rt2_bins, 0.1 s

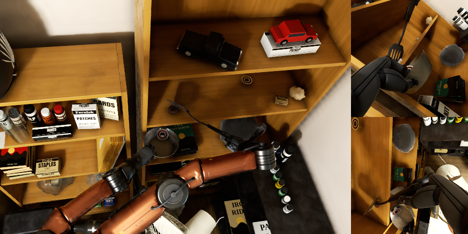R -85 -776 1225, 95 -17 -25, -29 -29 -91, 1, tips 16 32 105, 20 63 109, 6 27 74, -9 36 47. L 113 -614 1068, -2 -56 -83, 6 82 -56, 0, tips 13 -33 104, 18 -43 106, 2 -42 105, -10 -45 101. Camera -170 -172 2214, 23 -48 -85, -82 -57 10

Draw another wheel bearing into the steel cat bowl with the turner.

0 128 129 128 128 128 131 255 128 128 128 128 128 128 128 128 128 128 128 128 127 128 127 131 128 128 255 128 128 128 128 128 128 128 128 128 128 128 128
